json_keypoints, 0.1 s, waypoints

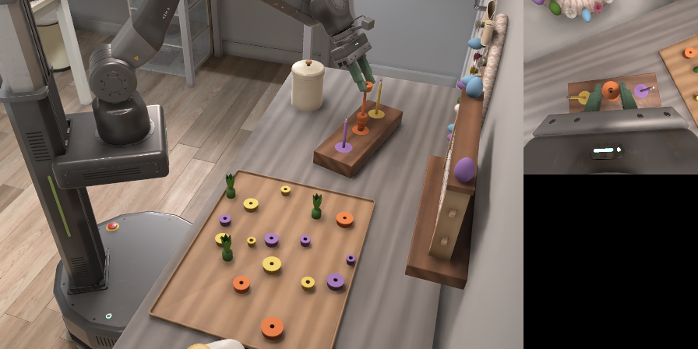R 716 -110 197, 38 -43 -82, -75 -66 0, 31. Base. Camera 229 -1293 934, 13 76 -64, 98 -18 -1
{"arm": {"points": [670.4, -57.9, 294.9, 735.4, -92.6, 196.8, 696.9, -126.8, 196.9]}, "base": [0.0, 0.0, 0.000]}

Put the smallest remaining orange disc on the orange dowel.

{"arm": {"points": [670.0, -57.8, 289.9, 723.4, -102.9, 191.9, 708.4, -116.3, 191.9]}, "base": [-0.3, 0.4, 0.000]}
